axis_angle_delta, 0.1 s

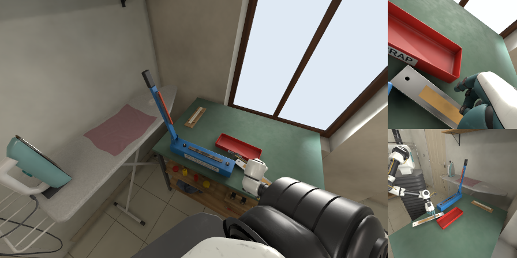R 209 -520 45, 0 0 -100, 23 -97 0, 70, tips 15 -11 123, 17 104 124, 5 44 82, -10 40 66, -22 40 59. Base. Head -33 46. Camera 56 -49 792, 58 -37 -72, -54 -84 0

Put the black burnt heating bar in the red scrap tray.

position: 0.0 0.0 0.0; gripper: 7.1; thumb: 0.0 -0.2 0.0; index: -0.2 0.2 0.0; middle: 0.1 -0.1 -0.6; ring: 0.0 0.0 0.0; little: 0.0 0.0 0.0
base: 0.0 0.0 0.0
